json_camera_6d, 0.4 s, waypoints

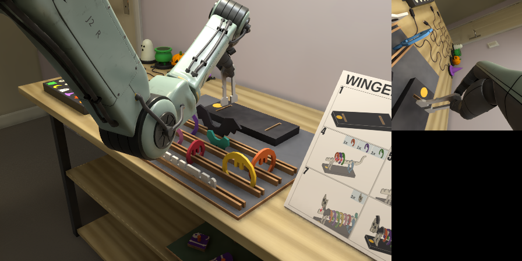R 89 -165 1038, 41 54 73, -51 -53 68, 0, tips 19 47 148, 23 65 150, 8 54 76, -14 52 67. Base. Camera 464, -1 -90 -44
{"arm": {"position": [0.089, -0.165, 1.038], "rotation": [-0.755, 0.653, -0.052, -0.508, -0.533, 0.677], "gripper": 0.000, "thumb": [0.019, 0.047, 0.148], "index": [0.023, 0.065, 0.150], "middle": [0.008, 0.054, 0.076], "ring": [-0.014, 0.052, 0.067]}, "base": [0.000, 0.000, 0.000]}

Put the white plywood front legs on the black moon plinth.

{"arm": {"position": [0.083, -0.162, 1.061], "rotation": [-0.718, 0.684, -0.129, -0.596, -0.509, 0.621], "gripper": 0.000, "thumb": [0.025, 0.079, 0.134], "index": [0.028, 0.034, 0.134], "middle": [0.008, 0.054, 0.076], "ring": [-0.014, 0.052, 0.067]}, "base": [0.000, 0.000, 0.000]}
